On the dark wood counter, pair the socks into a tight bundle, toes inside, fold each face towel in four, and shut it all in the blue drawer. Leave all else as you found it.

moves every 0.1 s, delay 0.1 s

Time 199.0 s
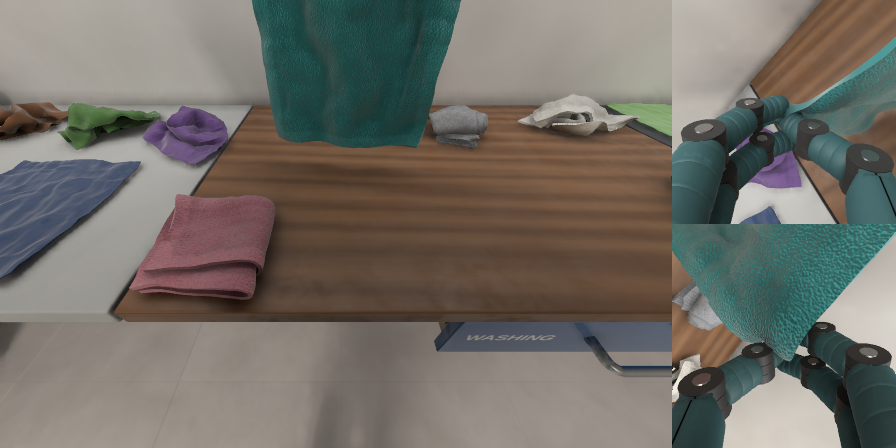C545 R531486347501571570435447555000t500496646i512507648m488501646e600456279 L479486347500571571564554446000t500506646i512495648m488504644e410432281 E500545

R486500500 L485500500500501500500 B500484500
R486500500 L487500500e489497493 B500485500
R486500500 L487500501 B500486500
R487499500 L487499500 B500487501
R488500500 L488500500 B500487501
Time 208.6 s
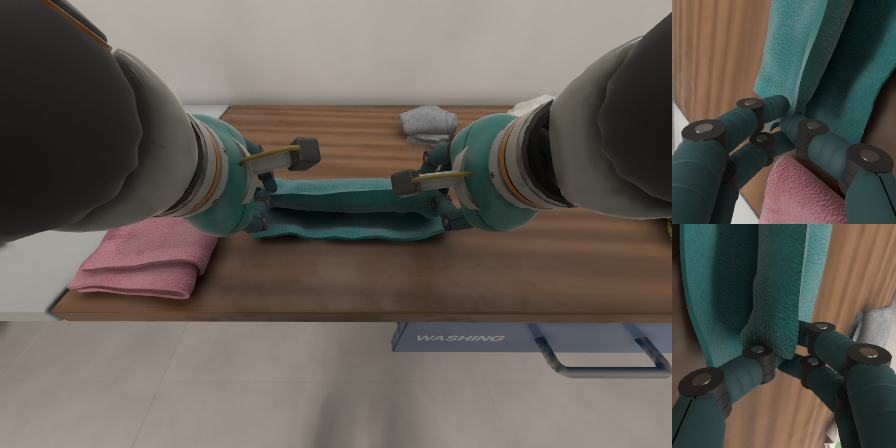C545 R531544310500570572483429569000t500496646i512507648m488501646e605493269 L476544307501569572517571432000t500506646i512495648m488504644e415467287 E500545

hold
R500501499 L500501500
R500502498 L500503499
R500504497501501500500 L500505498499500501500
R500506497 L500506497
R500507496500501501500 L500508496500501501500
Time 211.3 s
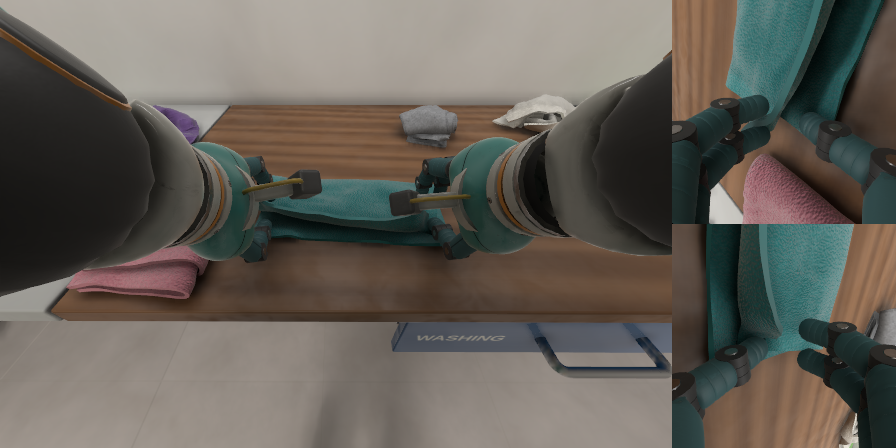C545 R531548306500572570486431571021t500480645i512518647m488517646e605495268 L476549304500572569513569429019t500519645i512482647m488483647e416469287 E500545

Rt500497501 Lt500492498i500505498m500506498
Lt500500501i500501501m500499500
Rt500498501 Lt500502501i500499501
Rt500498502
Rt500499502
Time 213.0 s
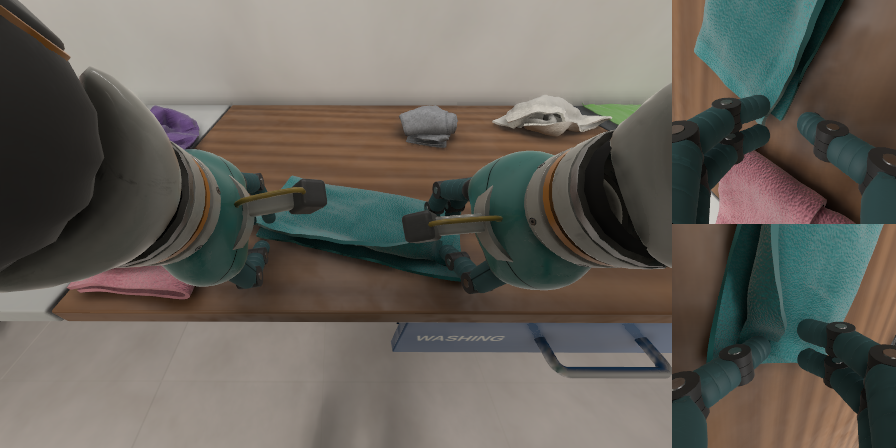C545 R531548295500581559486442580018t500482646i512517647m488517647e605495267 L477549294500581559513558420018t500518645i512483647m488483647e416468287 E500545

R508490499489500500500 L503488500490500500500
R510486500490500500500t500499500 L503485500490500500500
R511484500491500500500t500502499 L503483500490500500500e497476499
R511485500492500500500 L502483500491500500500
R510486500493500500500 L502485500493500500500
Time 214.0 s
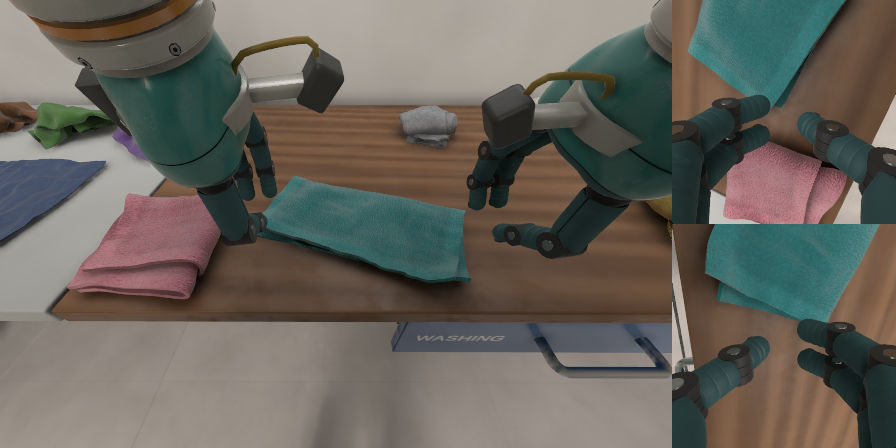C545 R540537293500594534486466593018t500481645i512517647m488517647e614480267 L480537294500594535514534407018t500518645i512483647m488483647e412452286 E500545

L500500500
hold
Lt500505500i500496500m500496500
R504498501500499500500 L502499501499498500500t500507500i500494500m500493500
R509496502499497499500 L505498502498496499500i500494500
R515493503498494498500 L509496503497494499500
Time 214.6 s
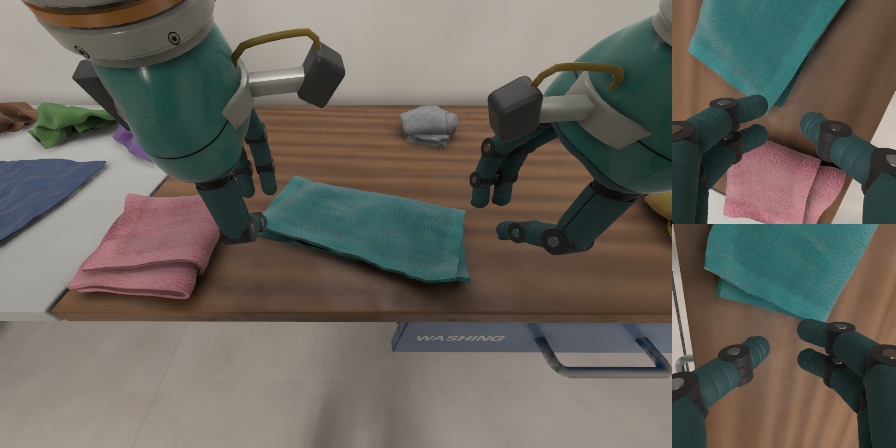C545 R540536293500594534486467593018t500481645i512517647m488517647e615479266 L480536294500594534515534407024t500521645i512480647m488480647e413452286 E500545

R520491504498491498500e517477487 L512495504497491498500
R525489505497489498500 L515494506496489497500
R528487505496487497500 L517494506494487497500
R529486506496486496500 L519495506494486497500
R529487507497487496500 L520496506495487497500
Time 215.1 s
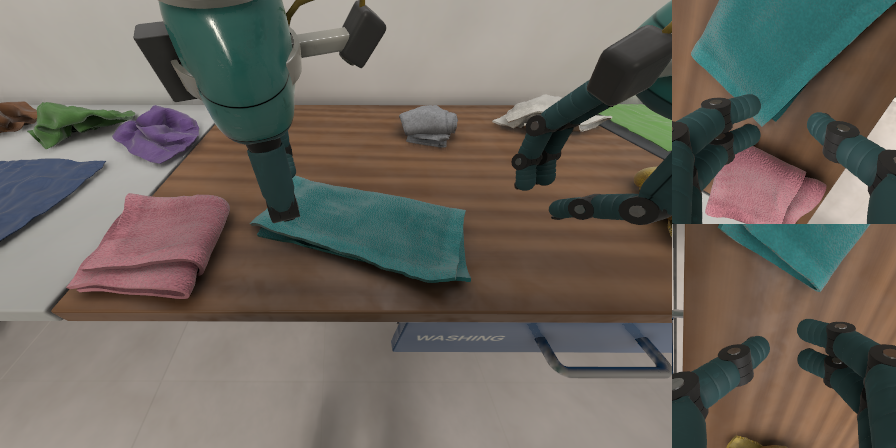C545 R554530296499596528466473590018t500481645i512517647m488517647e626465256 L488533296498597526535525410031t500525645i512476647m488476647e420452288 E500545

R529489507497487497500 L521497505495487497500
R528489507496486497500 L521497505494486497500
R527490507496486496500 L521498504494486497500
R526490508497486496500 L522498504495487497500
R526491508497486496500 L522499503495487497500
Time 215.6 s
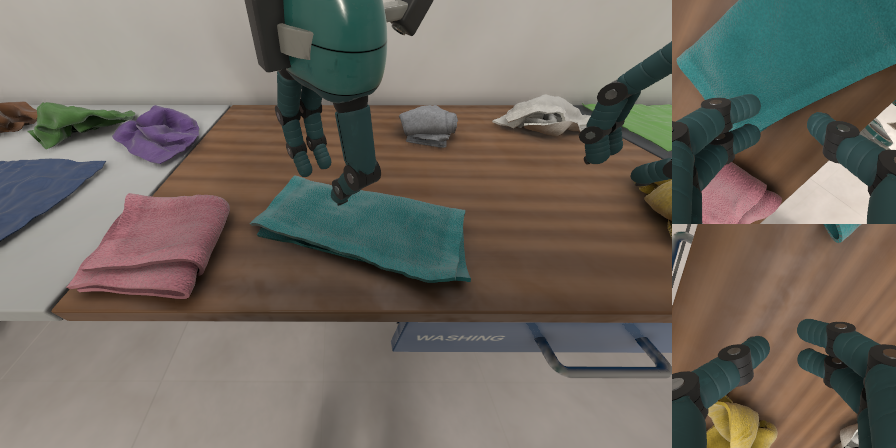C545 R567525299499598522445481581018t500481645i512517647m488517647e631457247 L498532299498599516556514418032t500525645i512476647m488476647e428454290 E500545

R525492507497487496500 L523500502495486497500
R524494507498486497500 L523501501497487498500
R524494508499485497500 L524501501498488500500
R524494508500485497500 L525502501499488501500
R523495508500485497500 L526504501499488502500
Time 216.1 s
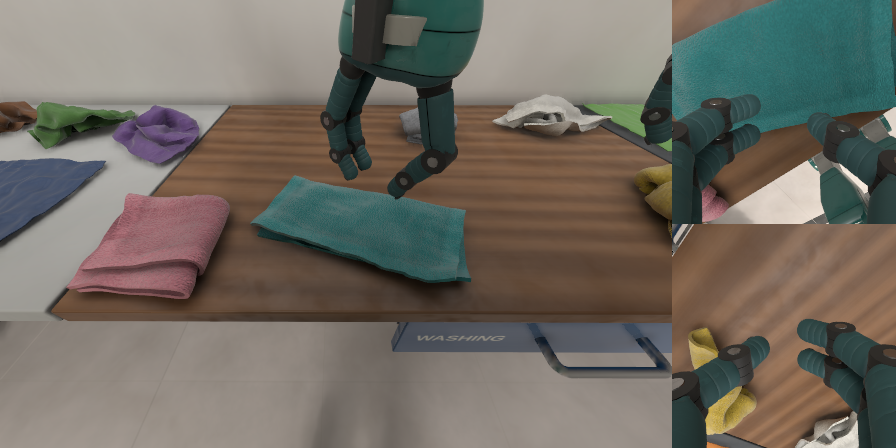C545 R581521303500598518424488564018t500481645i512517647m488517647e634451240 L511532300498600508575507434032t500525645i512476647m488476647e439457291 E500545

R522495508500486497500 L526506500500488502500
R522495508500485497500 L527507500500488501500
R521496508500485497500 L528508501500488501500
R520497508500486498500 L528508501499488501500
R518497508500487498500 L526509500499489501500
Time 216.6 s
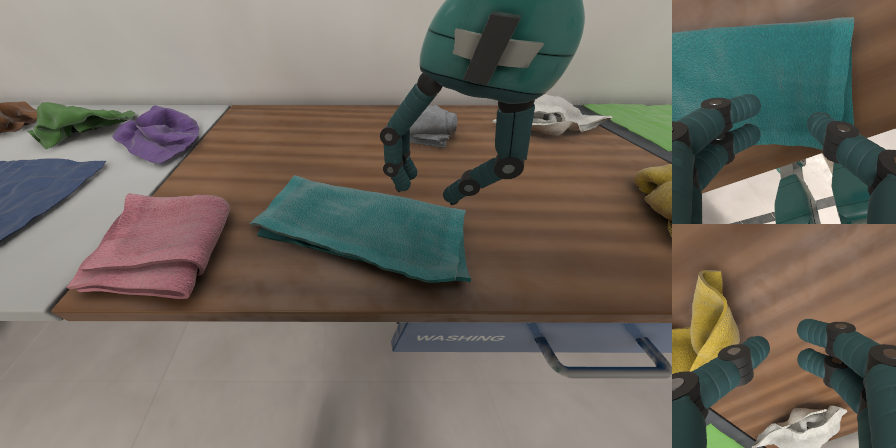C545 R594518308500598517408493538018t500481645i512517647m488517647e635449236 L527536300493600505589509455032t500525645i512476647m488476647e461462289 E500545

R516497507500488498500 L522508500500490501500
R513498506500490498500 L518507500500492501500
R510499504500492498500 L516506500500494501500
R506500503500494499500 L512505500500495501500
R504500503501497499500 L508503500500497500500
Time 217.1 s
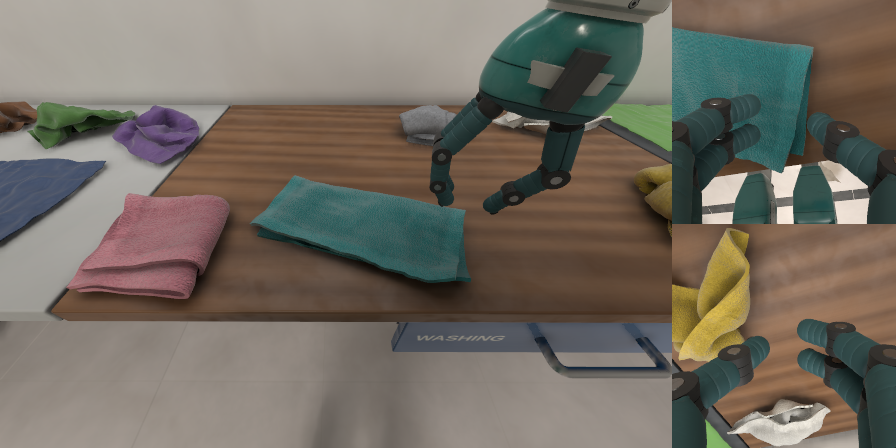C545 R602517311500599517402496520018t500481645i512517647m488517647e635448235 L538539300490599503595511469032t500525645i512476647m488476647e473465285 E500545

R502500502
R500500500500499500500 L501501500
hold
R500500500
Lt500502500i500498500m500499500
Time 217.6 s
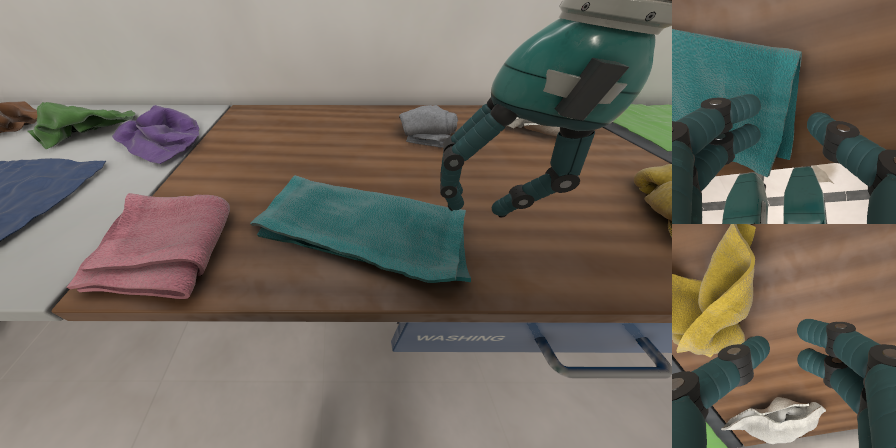C545 R602517312500598518402497518018t500481645i512517647m488517647e635448235 L539540300490599503595510471032t500525645i512476647m488476647e474466284 E500545

L499501499
L498502498
R500500500 L496505497m500499500
L495507496500500501500
L495509495
L495511495501500501500
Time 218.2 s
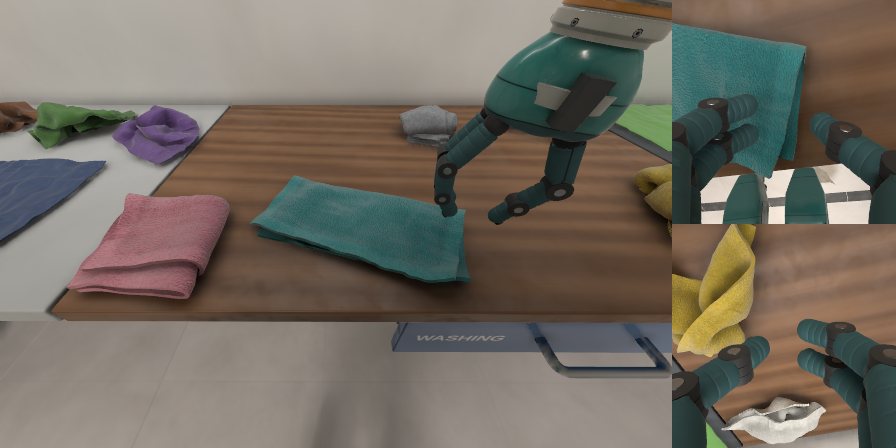C545 R602517312500598518402497518018t500481645i512517647m488517647e635448235 L538542299489599503595511471035t500527645i512474647m488475647e473466285 E500545

L495512497
L497512498
L499511499
L500510499
L500509499
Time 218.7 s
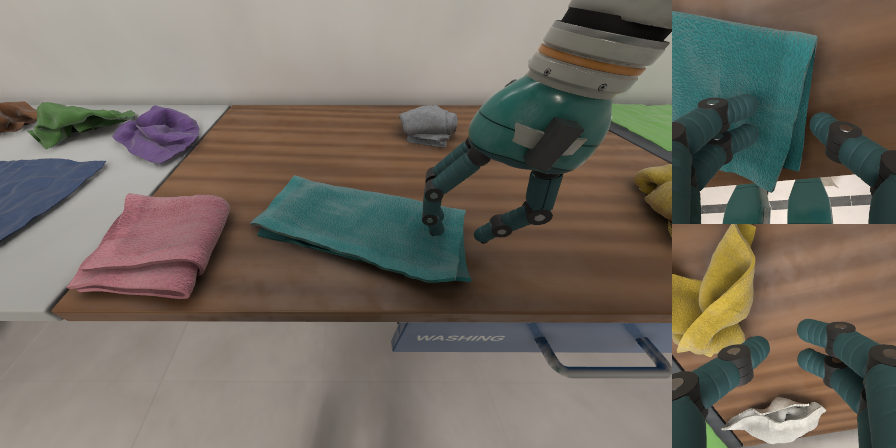C545 R602517312500598518402497518018t500481645i512517647m488517647e635448235 L536548298489599504595512471035t500527645i512474647m488475647e472469285 E500545

L500507500
L500505500
L500503500
L500502500
hold
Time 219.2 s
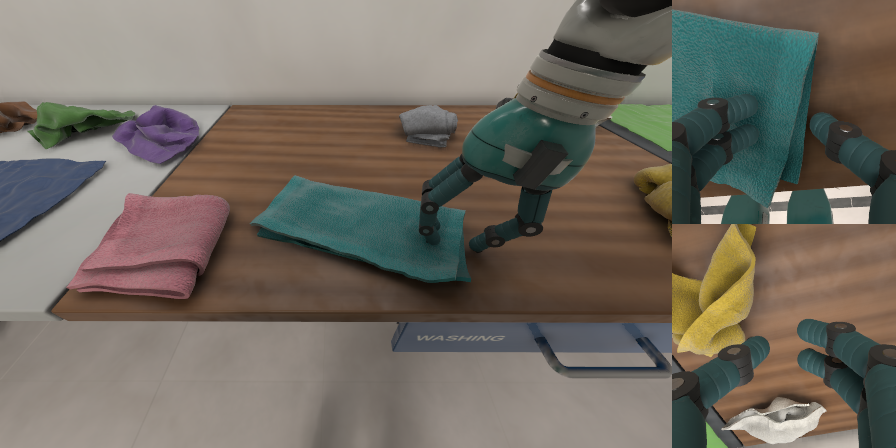C545 R602517312500598518402497518018t500481645i512517647m488517647e635448235 L536552297489599504595512471035t500527645i512474647m488475647e472471284 E500545

hold
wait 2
L500501501
L500502501
L500503500
L499503500
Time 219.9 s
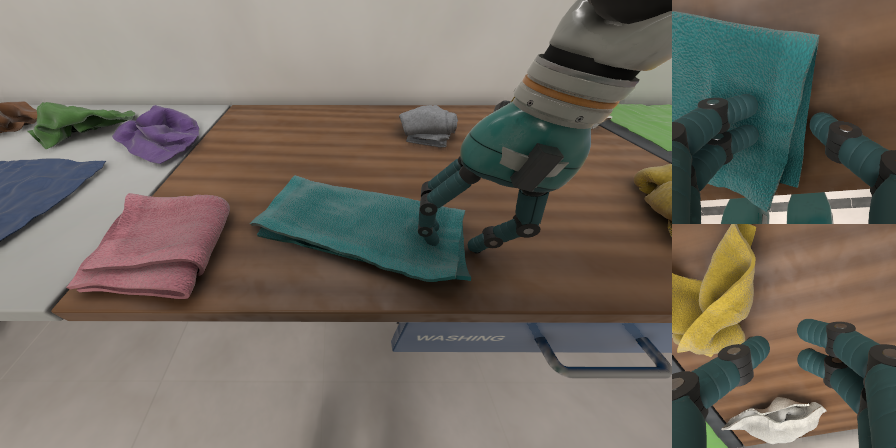C545 R602517312500598518402497518018t500481645i512517647m488517647e635448235 L536552297489599504595512471035t500527645i512474647m488475647e472472284 E500545

L499503500
L499503500
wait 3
Lt500496500i500505500m500505500
L498502501
L496502501i500505500m500505500
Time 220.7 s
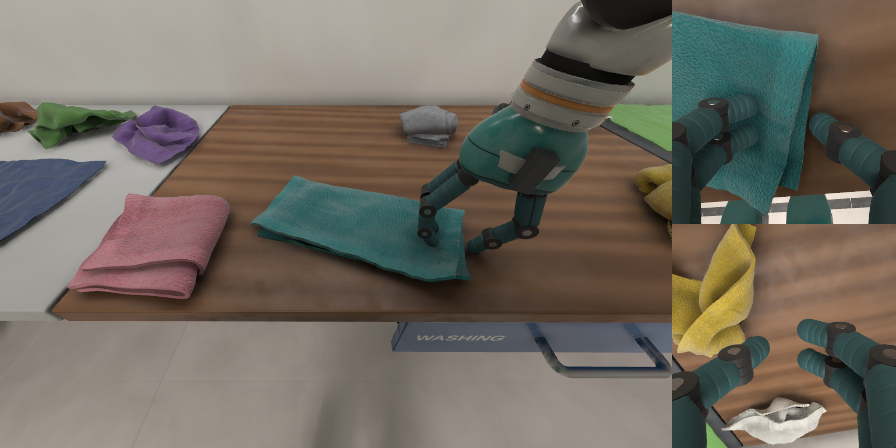C545 R602517312500598518402497518018t500481645i512517647m488517647e635448235 L536553298489599504595512471031t500524645i512477647m488477647e472472284 E500545

L496501501t500496500i500505500m500505500
L497501501t500496500i500505500m500505500
L497502501t500496500i500505500m500505500
L497502501t500496500i500505500m500505500
L497501501t500496500i500505500m500505500
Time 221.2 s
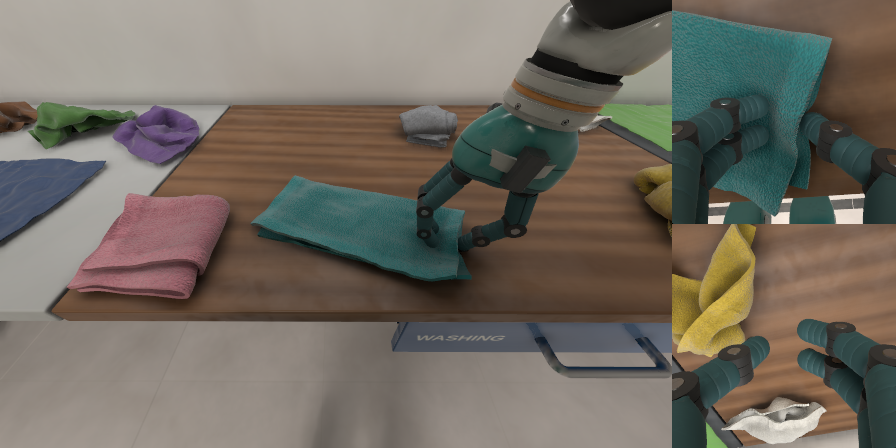C545 R602517312500598518402497518018t500481645i512517647m488517647e635448235 L534553298488599504595512471020t500520645i512482646m488483647e471472285 E500545

L497502501t500496500i500505500m500505500
L497502501t500496500i500505500m500505500
L497502501t500496500i500505500m500505500
L497502501t500496500i500505500m500505500
L497502501t500495500i500505500m500505500
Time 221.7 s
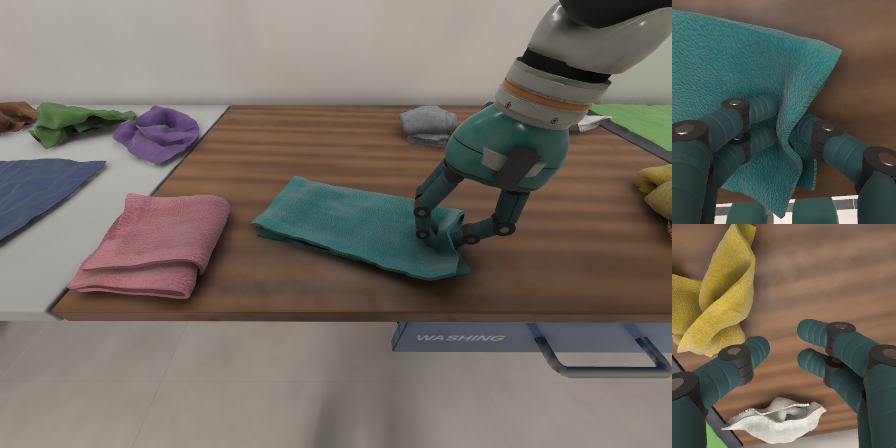C545 R602517312500598518402497518018t500481645i512517647m488517647e635448235 L533553299488599504595512471009t500514645i512488647m488489646e469472285 E500545

L497502501t500495500i500505500m500505500
L497502501t500494500i500505500m500505500
Lt500498499i500506500m500505500
L499503500i500506500m500506500
Li500507499m500506499
Lt500494498i500504498m500503499
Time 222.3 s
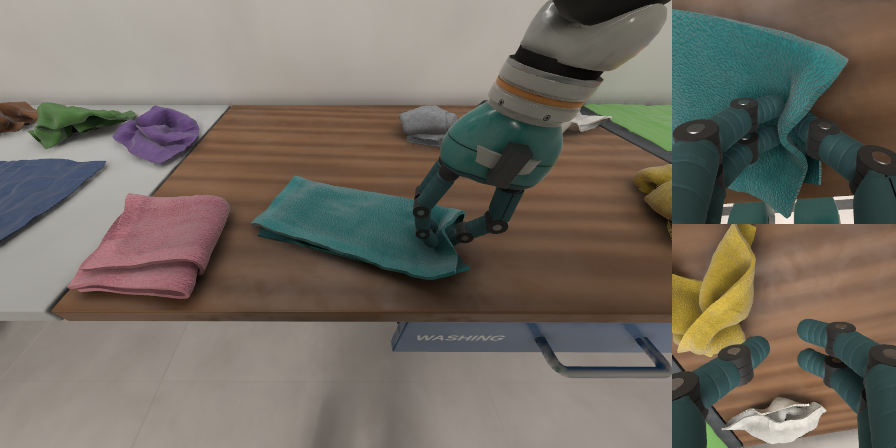C545 R602517312500598518402497518018t500481645i512517647m488517647e635448235 L531553299488599504595512471004t500515647i512493648m488493648e468471286 E500545

Lt500488496i500507496m500506497
L500503499t500483493i500510494m500509495
Lt500483493i500511495m500511495
Li500511495
L500502500
hold
L500499500
L500498500499501499500
L499495500499501497500
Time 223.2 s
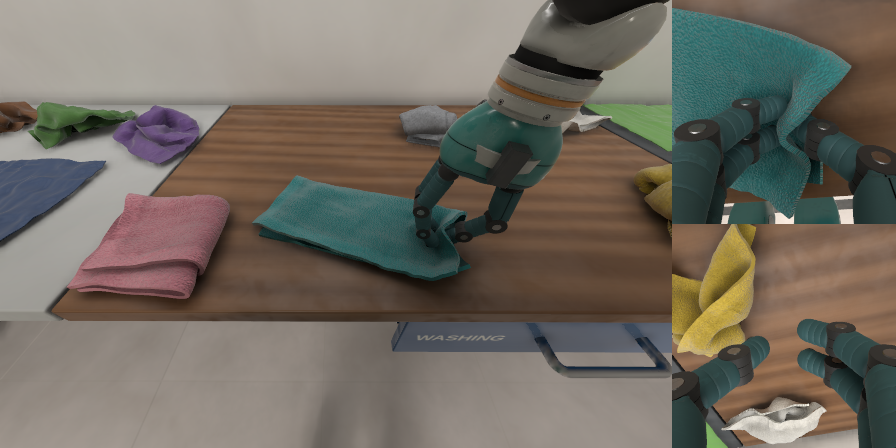C545 R602517312500598518402497518018t500481645i512517647m488517647e635448235 L532552299489599504595512471001t500512646i512494647m488494647e468471286 E500545

L497490500499500495500
L496485501498500494500
L495482502497500493500
L494482503497500492500
L493483503497501492500
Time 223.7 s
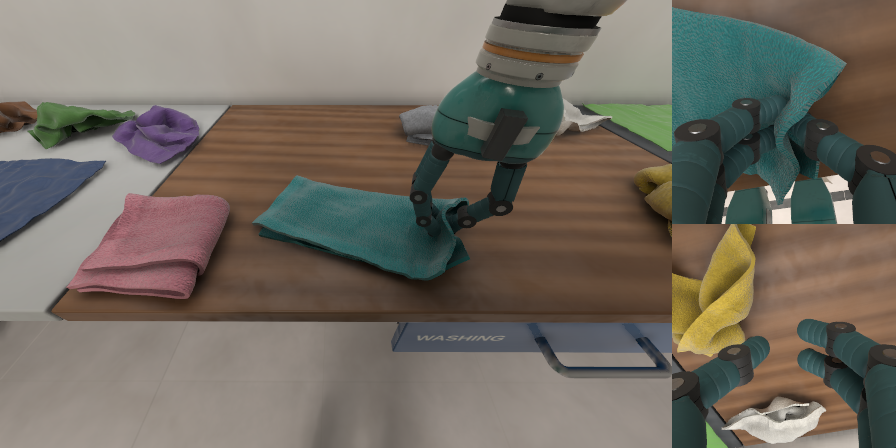C545 R602516312500598518402497518018t500481645i512517647m488517647e635448235 L530546299498600501595502470001t500512646i512494647m488494647e460468289 E500545

L492484502497501492500
L490485503497500492500
L488486504497500492500
L487487504497500491500
L487488504497500492500
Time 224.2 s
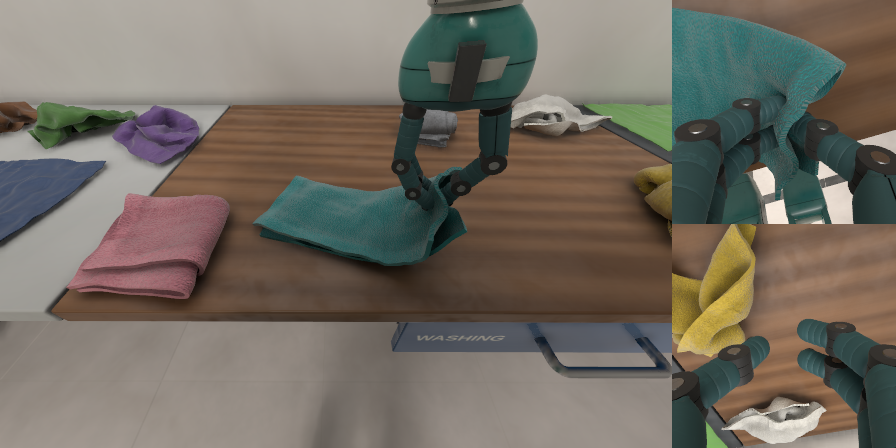C545 R602517312500598518402496518018t500481645i512517647m488517647e635448235 L526537301513599496594486470001t500512646i512494646m488494647e445466291 E500545

L487490504498500493500
L488492504498500494500
L489494504498500495500
L492495503498500497500
L494497502499500498500
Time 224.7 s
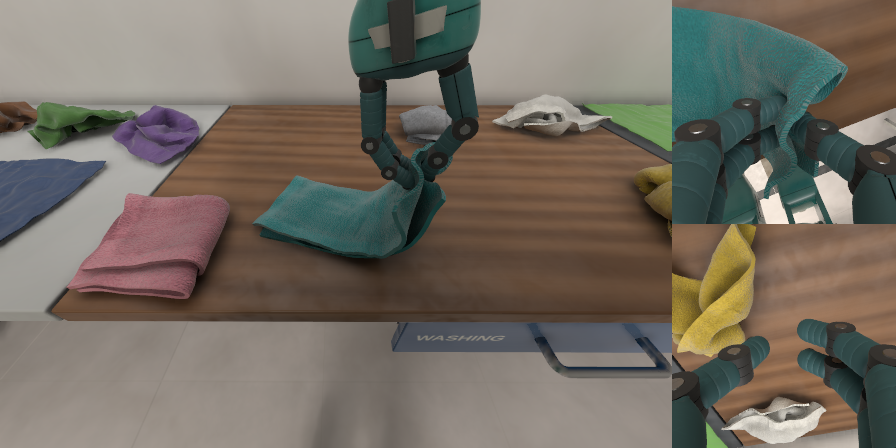C545 R602517312500598518402497518018t500481645i512517647m488517647e635448235 L519532303526596492592473471000t500512646i512495646m488494647e432467291 E500545

L496499501
hold
hold
hold
hold
L497499501499500498500
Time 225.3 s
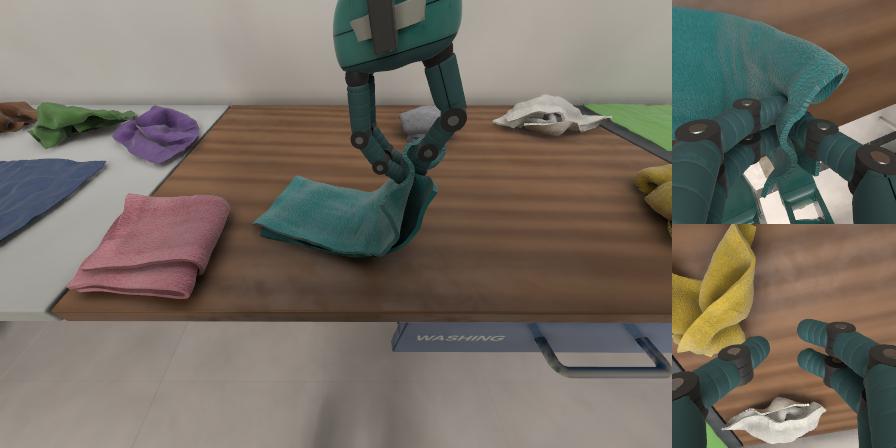C545 R602517312500598518402497518018t500481645i512517647m488517647e635448235 L518531303528596491591471471000t500512646i512495646m488494647e429467290 E500545

L494498502499500497500
L489497503499500496500
L486496504498500494500
L482496506498500492500
L480497506497500491500
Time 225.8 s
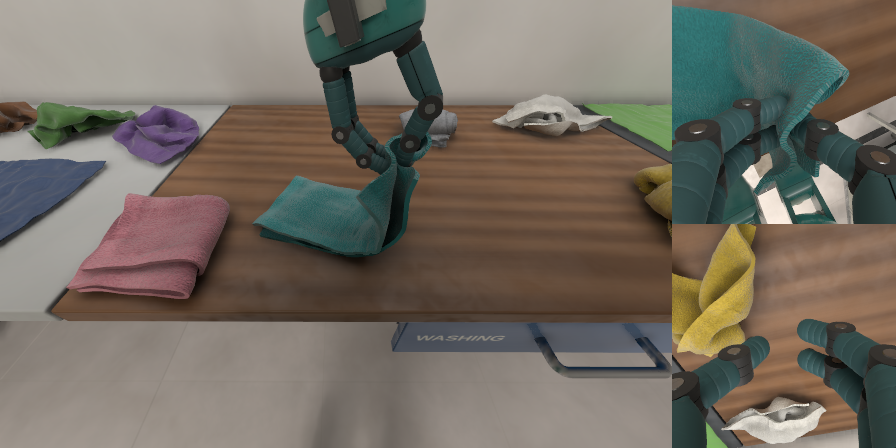C545 R602517312500598518402496518018t500481645i512517647m488517647e635448235 L513529305535593489589463472000t500512646i512495646m488495647e423468289 E500545

L479499507497500491500
L479500507497500491500
L479502506497500491500
L479504506497500491500
L479506507497500491500
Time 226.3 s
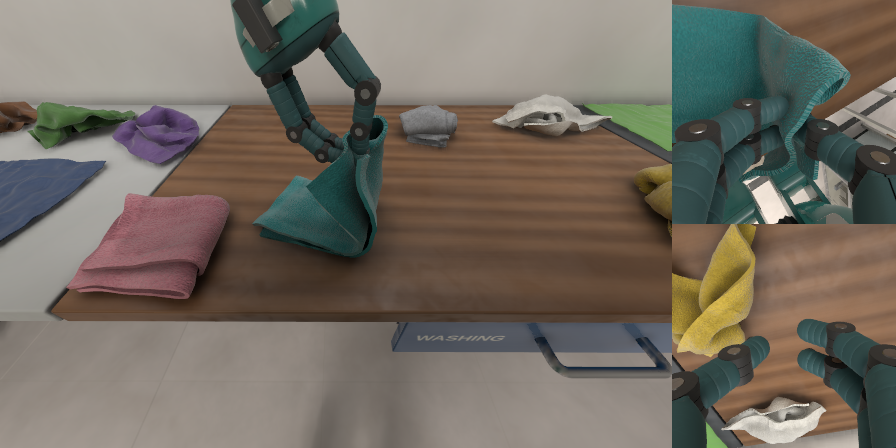C545 R602517312500598518402496518018t500481645i512517647m488517647e635448235 L502529308550585484581447475000t500512646i512495646m488495646e408474283 E500545

L480509507497501491500
L481512506497501491500
L482513506497500490500
L484514505497500490500
L485514504497500491500
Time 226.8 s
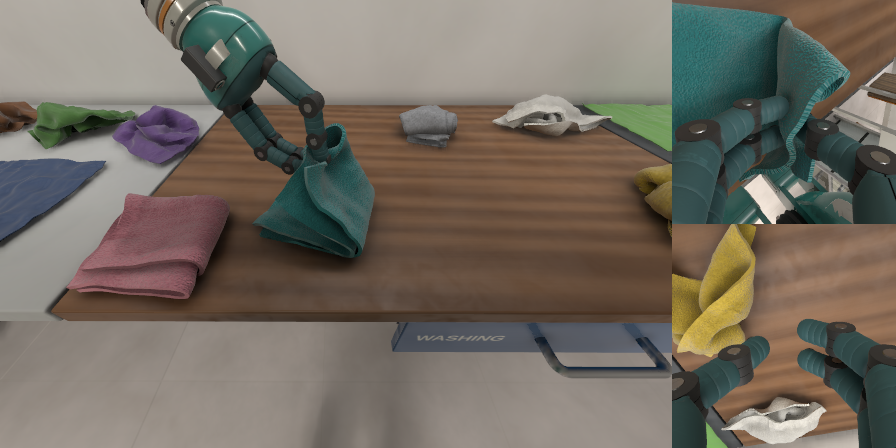C545 R602517312500598518402497518018t500481645i512517647m488517647e635448235 L491534312565574480570432478000t500512646i512495646m488495646e398482276 E500545

L488514504497500492500
L490514503498500493500
L493513502498500494500
L494511502498500496500
L496508502499500497500
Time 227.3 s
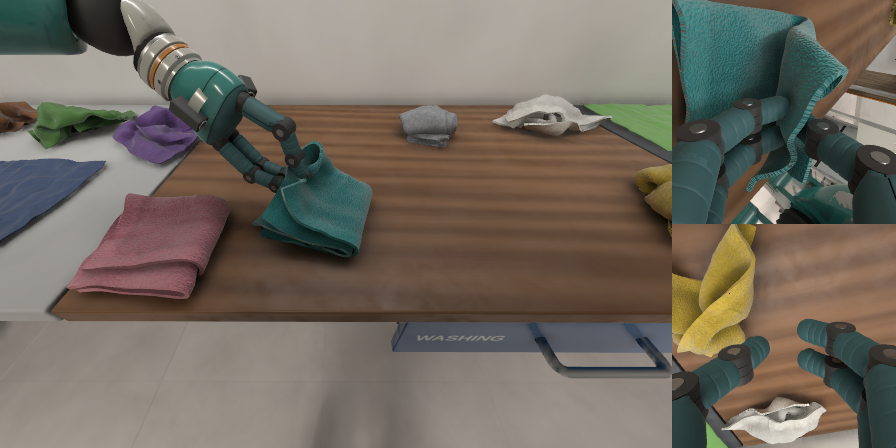C545 R602517312500598518402497518018t500481645i512517647m488517647e635448235 L486542313574563477560423481000t500513647i512495646m488495646e396491271 E500545

L498505501500500498500
L499503500500500499500
hold
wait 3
L499501500
L498502500
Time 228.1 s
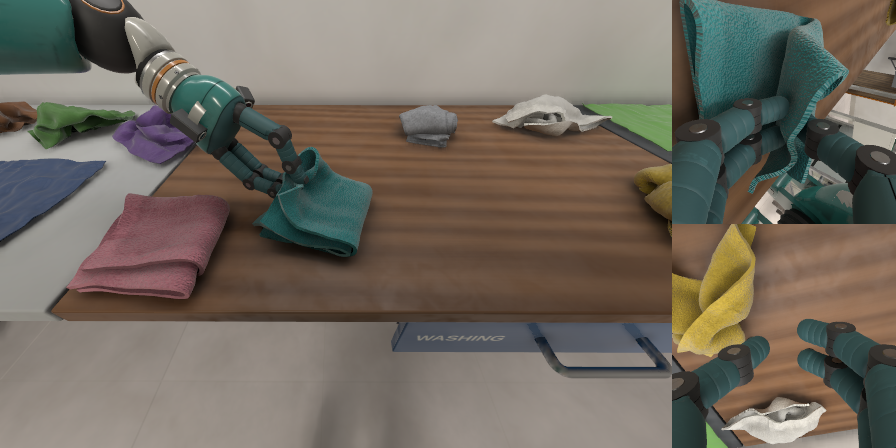C545 R602517312500598518402497518018t500481645i512517647m488517647e635448235 L485543314575561477558421481000t500513647i512495646m488495646e396494270 E500545

L498504500499500499500
L497506501
L497507501
L497506501
L498506501
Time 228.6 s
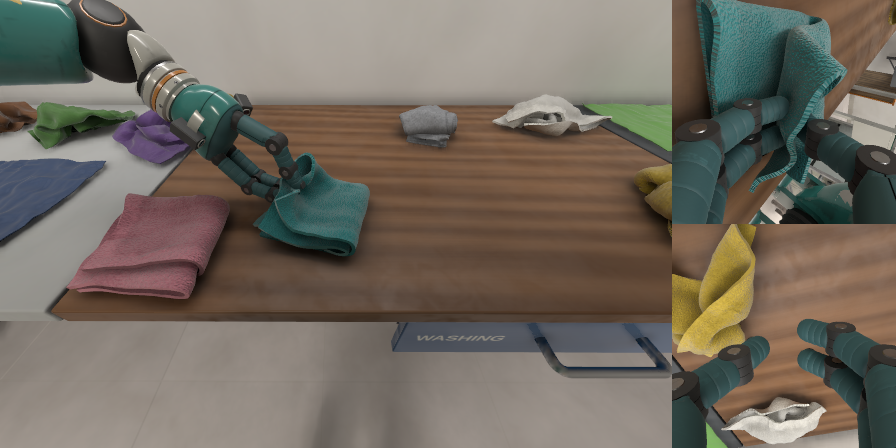C545 R602517312500598518402497518018t500481645i512517647m488517647e635448235 L484546314576561476558420482000t500513647i512495646m488495646e396495269 E500545

L498505500
L498504500
hold
L500501500
hold
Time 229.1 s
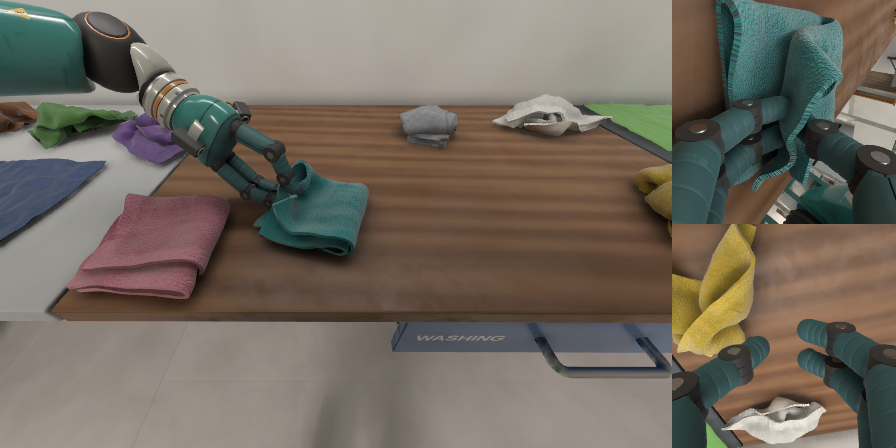C545 R602517312500598518402497518018t500481645i512517647m488517647e635448235 L483548314576561476558420482000t500513647i512495646m488495646e396496269 E500545

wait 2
L499499500t500486494i500507497m500507497
Lt500494496i500499499m500499499
L499498501t500504498i500489500m500489500
L499498501500499501500t500507499i500487501m500487501
L499498501t500508500i500487501m500487501
L499498500501500501500i500492501
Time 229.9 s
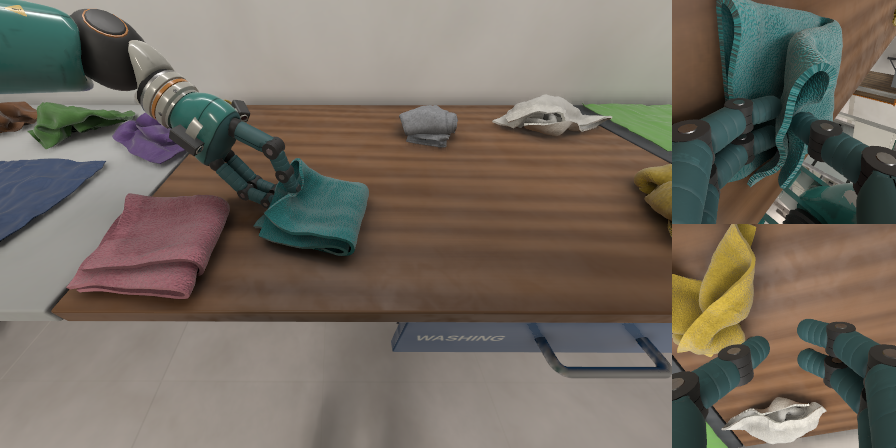C545 R602517312500598518402497518018t500481645i512517647m488517647e635448235 L482548314576561477558421482010t500515645i512488646m488488646e396495269 E500545

Lt500502500i500497500m500497500
L500498501500500501500
hold
hold
hold
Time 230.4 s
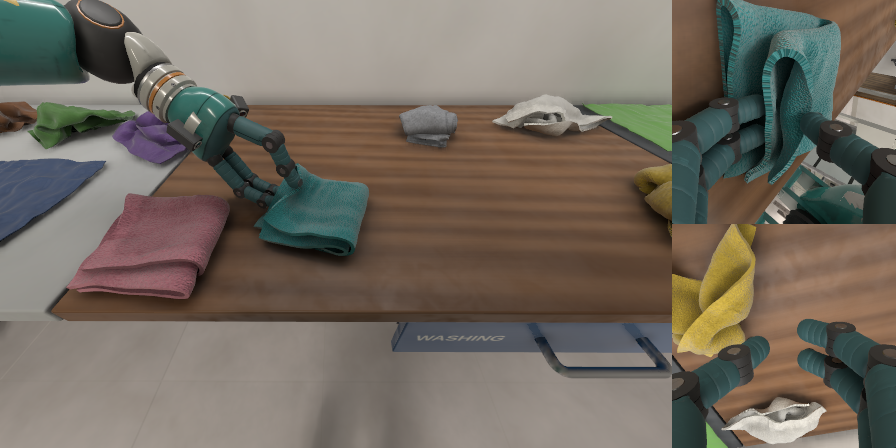C545 R602517312500598518402497518018t500481645i512517647m488517647e635448235 L482547315575562477560422482022t500520645i512481647m488481647e396494269 E500545

hold
L496500501501500501500
L492499502501500502500
L488498503501500503500
L486498504501501504500
L485496504502501505500
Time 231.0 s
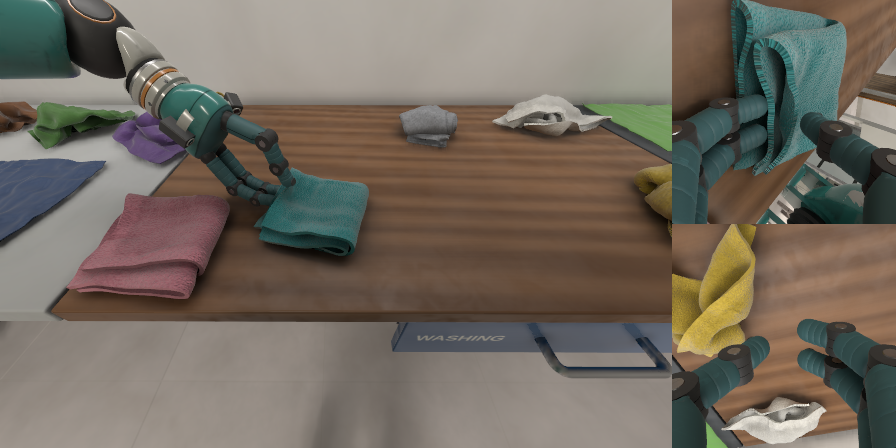C545 R602517312500598518402497518018t500481645i512517647m488517647e635448235 L479547316573565478562424481022t500520645i512481647m488481647e394493269 E500545

L486494504502500507500
L489490503503500510500
L492486502504500513500
L494483502505500515500
L497481502505499515500m500501500
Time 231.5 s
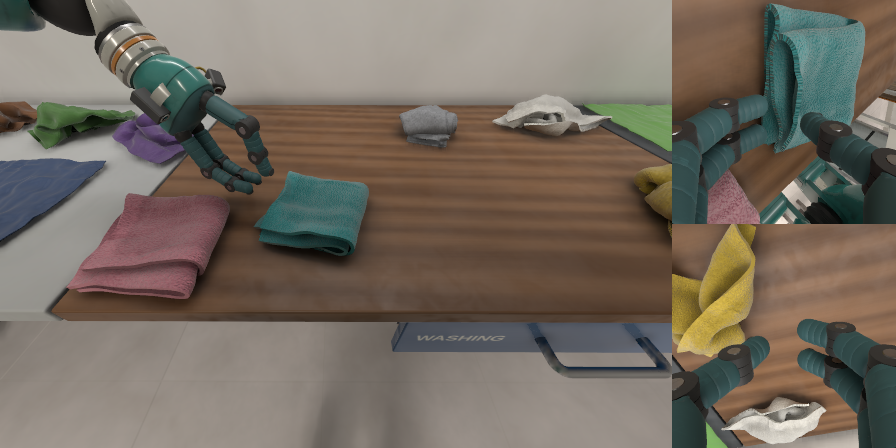C545 R602517312500598518402497518018t500481645i512517647m488517647e635448235 L472542317562576481573435477022t500520645i512481647m488481647e391485270 E500545

L500481502504498514500
L502483503503496513500e505475510
L505484505502495512500
L508485507502494511500
L511486509502494511500
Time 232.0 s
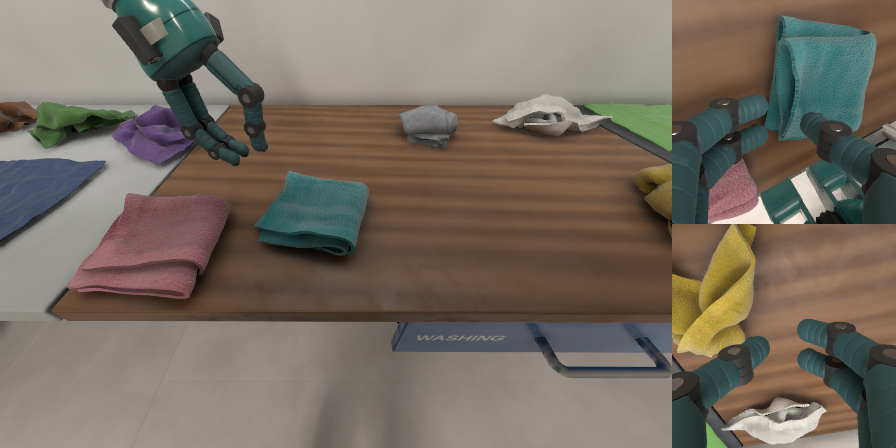C545 R602517312500598518402497518018t500481645i512517647m488517647e635448235 L472532320539592490589460479021t500520645i512481647m488482647e395470277 E500545

L513486510503493511500
L515487510502494509500
L515489510502495508500
L513492509501496507500
L511493507501497506500
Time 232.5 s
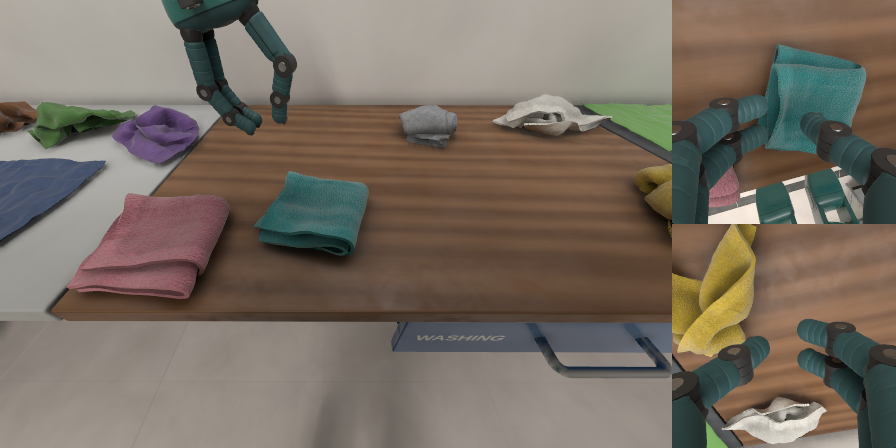C545 R602517312500598518402497518018t500481645i512517647m488517647e635448235 L479526325523597497596477487021t500520645i512481647m488482647e406463284 E500545

L509495505501497504500
L506497504501498503500
L503499502
hold
hold
